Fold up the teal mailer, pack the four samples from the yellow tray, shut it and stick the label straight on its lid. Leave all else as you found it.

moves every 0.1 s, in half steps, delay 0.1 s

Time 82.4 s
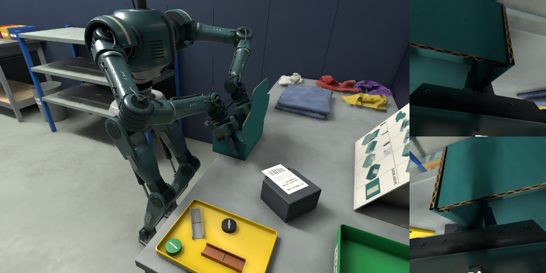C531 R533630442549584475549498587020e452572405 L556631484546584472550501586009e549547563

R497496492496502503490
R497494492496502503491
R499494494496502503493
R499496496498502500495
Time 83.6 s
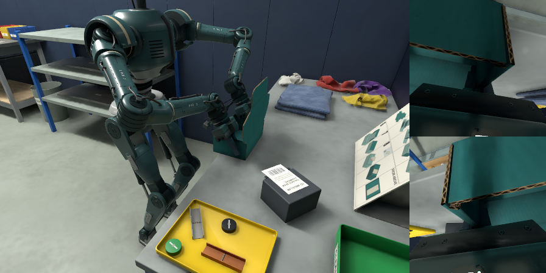C531 R533631441549583474548499588009e452572405 L556631485547584473550500587009e549547563

R498532498
R498532498501502504516
R498534498
hold
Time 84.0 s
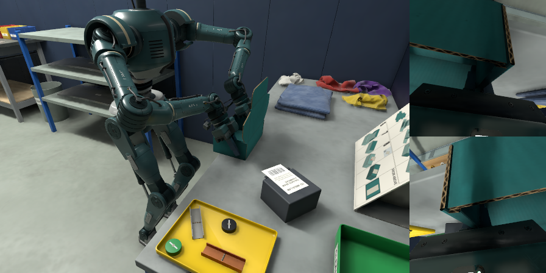C531 R533632441548584474548499588014e452573405 L556631485547584473550500587009e549547563

hold
R501514496498502498500
R501496496
R502488498
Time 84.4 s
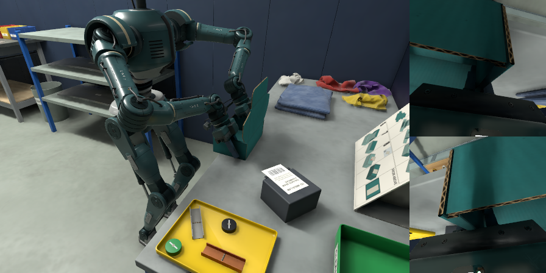C531 R533632441547585474549500587025e452572405 L556631485547584473550500587009e549547563

hold
hold
hold
hold
